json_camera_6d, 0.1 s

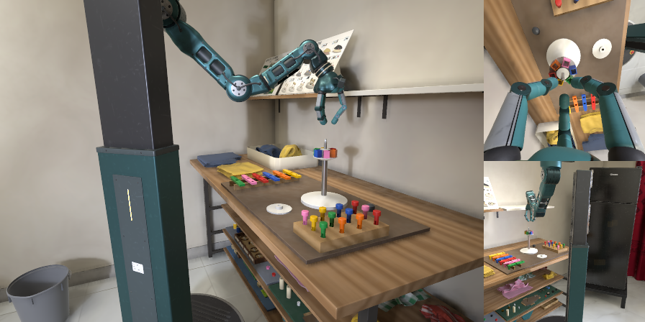R 299 -143 968, 3 98 21, -93 -5 37, 26, tips 0 -21 153, 19 11 152, -19 11 152. Base. Camera 401, -3 -98 -21
{"arm": {"position": [0.299, -0.143, 0.968], "rotation": [-0.372, 0.211, -0.904, -0.927, -0.051, 0.370], "gripper": 0.026, "thumb": [0.000, -0.021, 0.153], "index": [0.019, 0.011, 0.152], "middle": [-0.019, 0.011, 0.152]}, "base": [0.000, 0.000, 0.000]}

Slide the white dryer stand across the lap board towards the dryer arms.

{"arm": {"position": [0.300, -0.128, 0.979], "rotation": [-0.372, 0.211, -0.904, -0.928, -0.051, 0.370], "gripper": 0.026, "thumb": [0.000, -0.021, 0.153], "index": [0.019, 0.011, 0.152], "middle": [-0.019, 0.011, 0.152]}, "base": [0.000, 0.000, 0.000]}
